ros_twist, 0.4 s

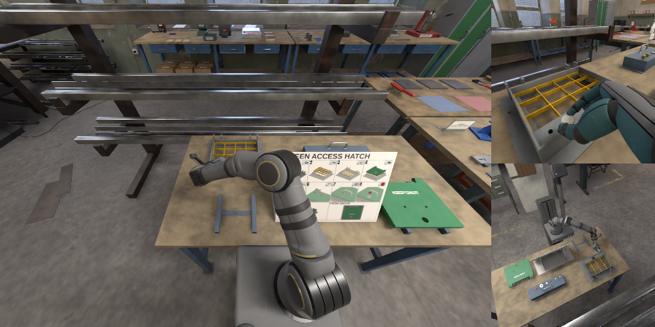R 547 299 88, 62 34 -71, 50 -86 2, 6, tips 13 26 104, 13 53 105, 5 38 53. Base. Head 0 49. Camera 18 160 678, 66 0 -75, 0 -100 0

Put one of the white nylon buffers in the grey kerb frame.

twist: {linear: {x: 0.023, y: 0.010, z: -0.014}, angular: {x: 0.00, y: 0.00, z: 0.00}}
gripper: {position: 0.000}
thumb: {thumb_x: 0.000, thumb_y: 0.000, thumb_z: 0.000}
index: {index_x: 0.000, index_y: 0.000, index_z: 0.000}
middle: {middle_x: 0.000, middle_y: 0.000, middle_z: 0.000}
cmd_vel: {linear: {x: 0.000, y: 0.000}, angular: {z: 0.000}}
head: {pan: 0.00, tilt: 0.00}
